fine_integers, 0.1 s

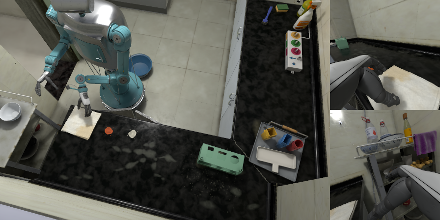R 491 -174 135, 58 66 -47, 81 -55 22, 96, tips 15 -12 123, 21 106 124, 4 106 125. L 519 103 85, 62 -13 -77, -33 -94 -11, 77, tips 15 -1 124, 21 -92 125, 4 -93 125. Base. Camera 849 875 1449, -37 -17 -91, -39 92 -1
49148,-17439,13486,-20928,-12957,-14145,9600,1500,-1199,12308,2123,10561,12426,403,10631,12534,51926,10293,8492,28936,-5530,10517,7711,1540,-59,12426,2106,-9240,12548,415,-9300,12530,0,0,0

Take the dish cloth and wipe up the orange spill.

49151,-17438,13536,-20917,-12962,-14155,9600,1500,-1198,12308,2123,10560,12426,403,10630,12534,55265,10271,7293,28911,-5628,10537,6315,1540,-459,12426,2106,-8940,12548,413,-8866,12526,0,1,0
